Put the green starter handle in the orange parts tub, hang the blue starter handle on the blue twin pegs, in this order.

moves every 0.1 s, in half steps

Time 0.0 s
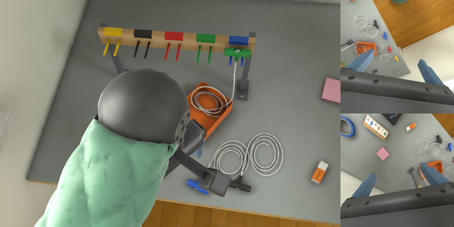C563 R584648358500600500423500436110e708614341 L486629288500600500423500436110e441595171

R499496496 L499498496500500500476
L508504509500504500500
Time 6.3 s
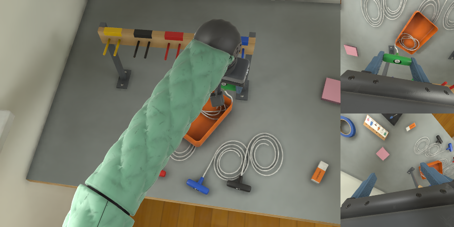C563 R584648358500600500423500436110e707614341 L515685360513597519408505539064e448631237

L465558499529518484500e445582464
L465558499528516486500
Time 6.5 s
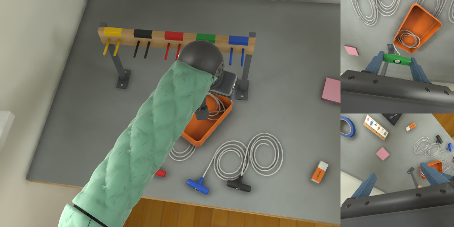C563 R584648358500600500423500436110e708614341 L511692360521594528411506546064e442639232

L466558499528516486500
L466560499528518486500
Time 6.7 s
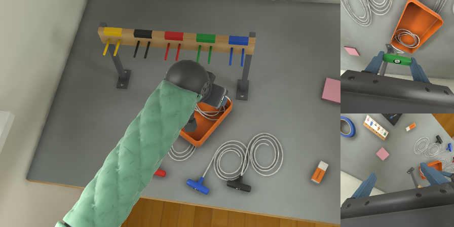C563 R584647358500600500423500436110e708614341 L508699360527589536415505552064e436648227

L466558501528518486500e464596462
L466554501526516486500e471596467
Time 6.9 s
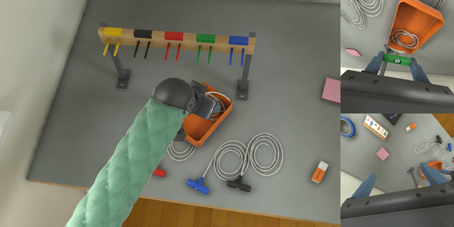C563 R584648358500600500423500436110e708614341 L504706360534584542419503558064e432657222

L471546499523514487500e477590469
L477538499520512490500e484576478
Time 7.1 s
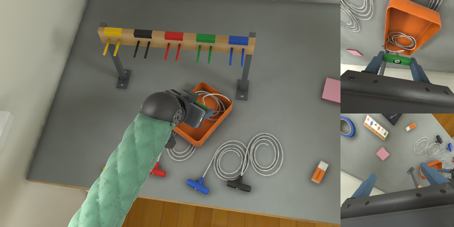C563 R584647358500600500423500436110e708614341 L500711361541578548422502563064e429666218

L482530498515510492500e493564489
L488516498511506493500e497544495
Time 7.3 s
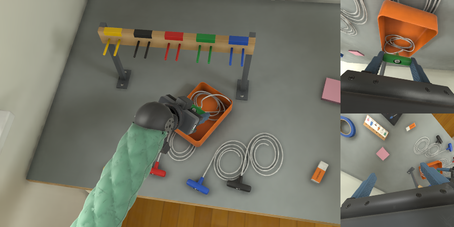C563 R584647358500600500423500436110e708615341 L498715361545574551425500566064e428672215

Re487500508 L495510496e500530500
hold
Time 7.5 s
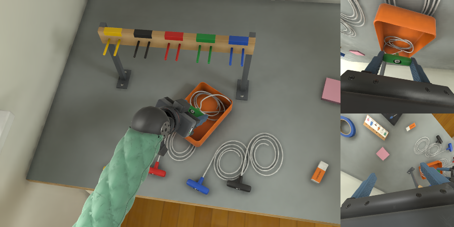C563 R584647358500600500423500436110e708615341 L498716361547572552426500567064e427675214

hold
hold
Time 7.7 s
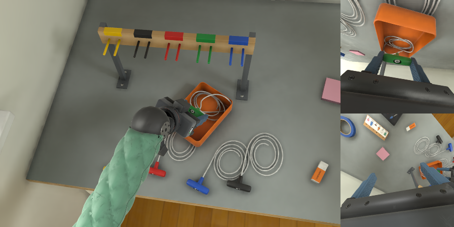C563 R584648358500600500423500436110e708615341 L498716361546572552426500567064e427675214

hold
L499496497
hold
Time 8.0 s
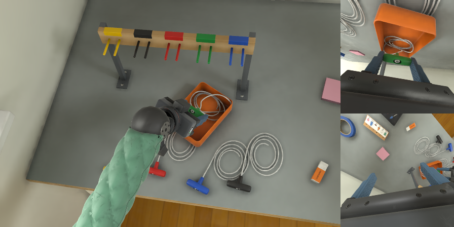C563 R584648358500600500423500436110e708615341 L498716361546572552426500567064e427675214

L501496498
hold
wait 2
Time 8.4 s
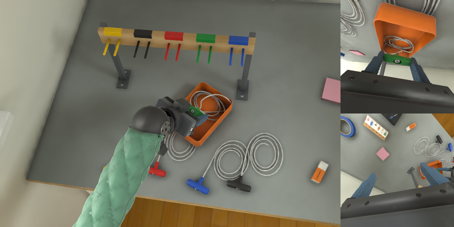C563 R584648358500600500423500436110e708615341 L498716361546572552426500567064e427675214

L505512504502504501500
L509528510
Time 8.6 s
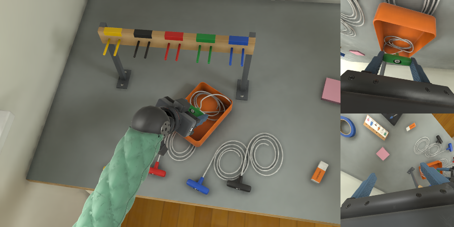C563 R584647358500600500423500436110e708615341 L498717361547572551426500568064e427676215

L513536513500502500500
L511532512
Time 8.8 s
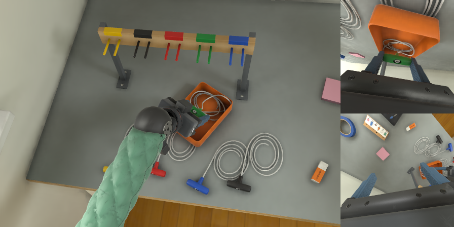C563 R584648358500600500423500436110e708615341 L499722363547572551427500568064e428679217

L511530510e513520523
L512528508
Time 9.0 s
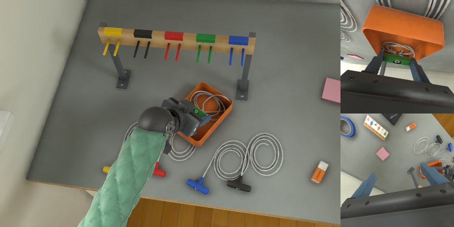C563 R584648358500600500423500436110e708615341 L500725365547572551427500568064e429680218

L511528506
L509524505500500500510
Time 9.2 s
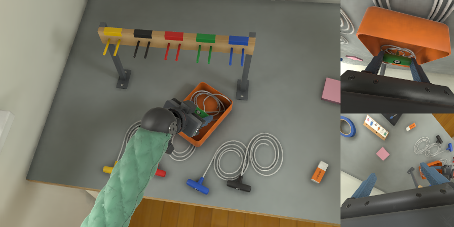C563 R584648358500600500423500436110e708615341 L502729366547572551427500568064e430682219

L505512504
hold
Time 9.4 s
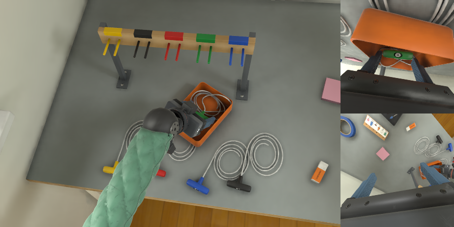C563 R584648358500600500423500436110e708615341 L502731367547572551427500568074e431683220

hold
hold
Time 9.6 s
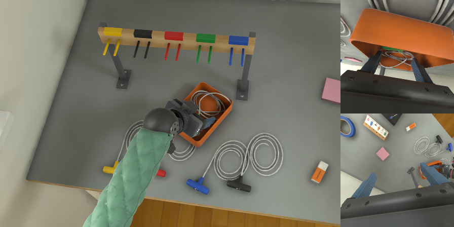C563 R584648358500600500423500436110e708615341 L502731367547572551427500568074e431683220

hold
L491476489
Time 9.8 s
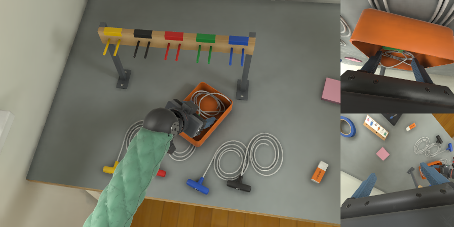C563 R584647358500600500423500436110e708615341 L502731366547572551427500568074e431683220

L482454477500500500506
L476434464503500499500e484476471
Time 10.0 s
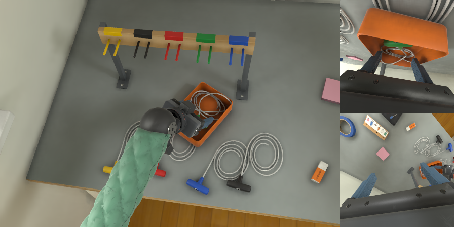C563 R584648358500600500423500436110e708615341 L500726364547572551427500568074e429681218

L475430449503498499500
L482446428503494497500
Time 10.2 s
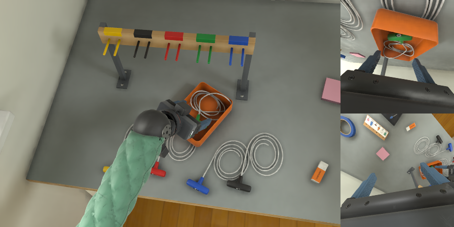C563 R584647358500600500423500436110e708614341 L498719359547571552426500568080e426677212

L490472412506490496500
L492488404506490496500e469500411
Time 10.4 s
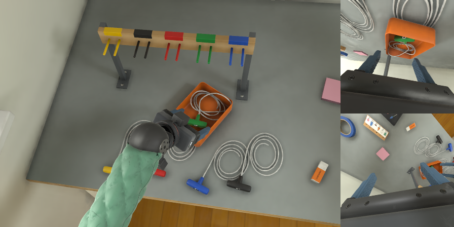C563 R584647358500600500423500436110e708615341 L497716350546569555424499565080e423676203

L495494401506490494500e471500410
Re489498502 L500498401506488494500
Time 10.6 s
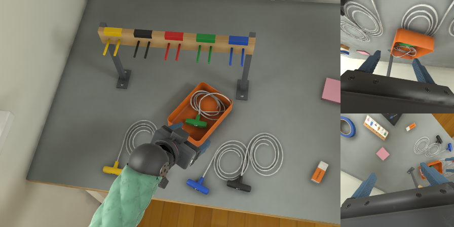C563 R584647358500600500423500436110e708615341 L496715339545567559421499562080e419674192

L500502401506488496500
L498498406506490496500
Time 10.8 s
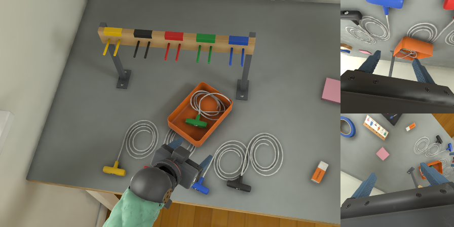C563 R584647358500600500423500436110e708614341 L496715329543565563418499558080e417674181

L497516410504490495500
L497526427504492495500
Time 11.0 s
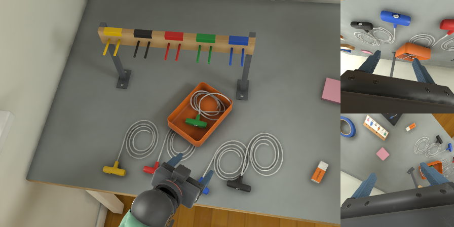C563 R584647358500600500423500436110e708614341 L496717319542563566416499554080e416675170

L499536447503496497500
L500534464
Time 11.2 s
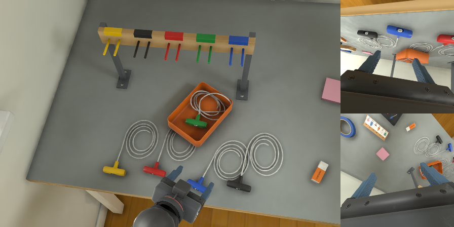C563 R584647358500600500423500436110e708614341 L496721313541561567415500553080e416678164

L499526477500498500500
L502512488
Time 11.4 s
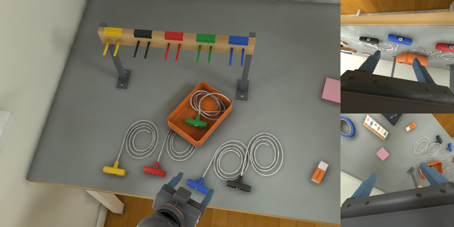C563 R584648358500600500423500436110e708614341 L496724311541561568414500552080e416680162

hold
hold
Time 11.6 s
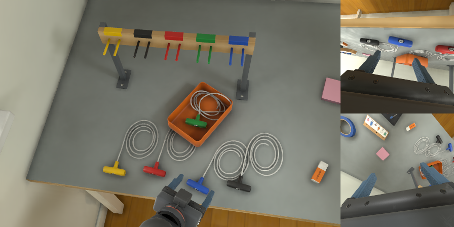C563 R584648358500600500423500436110e708614341 L496725310541562568414500552080e416680161

hold
L499498497
L501500498
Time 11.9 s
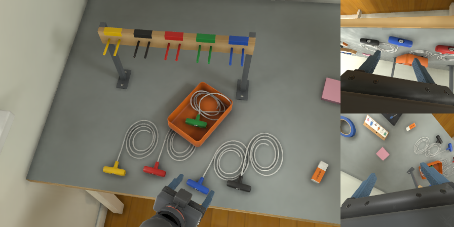C563 R584648358500600500423500436110e708614341 L496725310541562568414500552080e416680161

L504510506
L508522513
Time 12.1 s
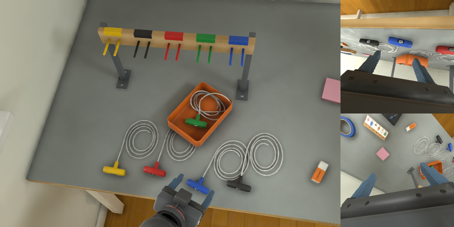C563 R584647358500600500423500436110e708614341 L496726311541562568414500552080e416681162

L508528513501500498500
L505526510
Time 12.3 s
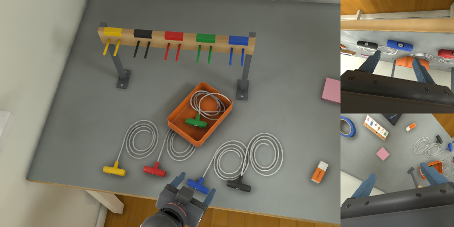C563 R584648358500600500423500436110e708614341 L497729313541561567415500552080e416683165

L501522504e501508515
L503522499
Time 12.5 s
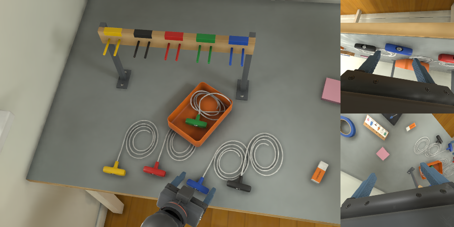C563 R584648358500600500423500436110e708615341 L497732314541561568414500552080e416684166

L503520497
L501516498
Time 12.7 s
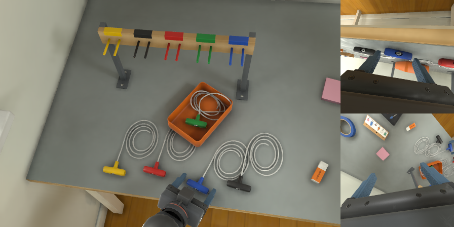C563 R584647358500600500423500436110e708615341 L497735314541561568414500552080e416685166

hold
L501502498
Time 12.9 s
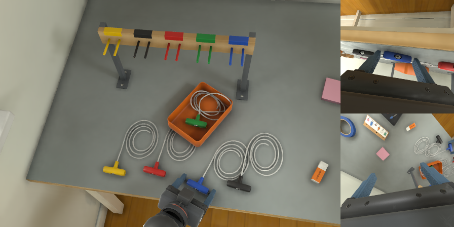C563 R584647358500600500423500436110e708615341 L497736314541561568414500552080e416686166

L501498496500500500460
L501496496500500500460
